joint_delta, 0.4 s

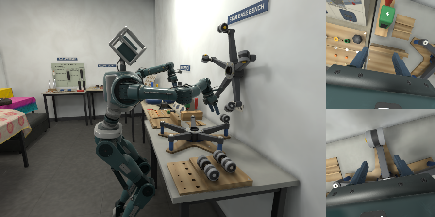R joints 87 31 -82 82 -112 81 51, 616 -153 184, 41 0 -91, 0 -100 0, 68. L joints 110 65 -92 106 -88 91 -139, 475 323 276, 28 0 -96, 0 -100 0, 64. Torso joints 344. Base. Camera 29 -1299 500, 19 95 -23, 98 -20 0

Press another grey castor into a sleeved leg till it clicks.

R489689525727566567530500
